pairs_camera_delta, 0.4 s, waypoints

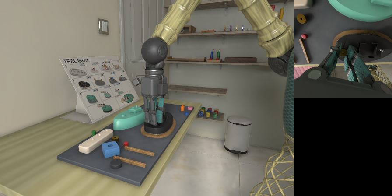R 25 71 662, 0 97 25, 69 -18 70, 19. Camera 306, 0 -97 -25

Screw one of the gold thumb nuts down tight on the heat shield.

position x=-2 y=-1 z=+0 rotation rx=+0.2 ry=+45.1 rz=+12.1 grip=-5
